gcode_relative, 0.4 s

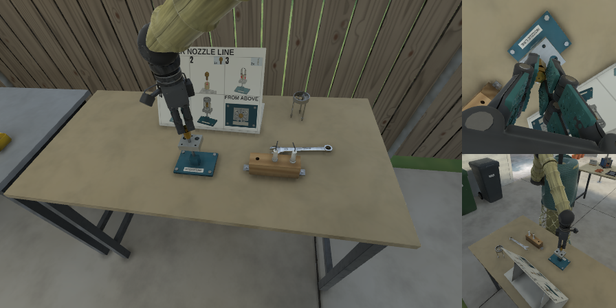R 799 139 189, 0 0 -100, 100 4 0, 12. Base. Camera 279 147 626, 63 -17 -76, -34 -94 -8

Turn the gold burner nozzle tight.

G91 G1 X0.0 Y0.0 Z0.0 A0.2 B0.1 C0.0 S28.6
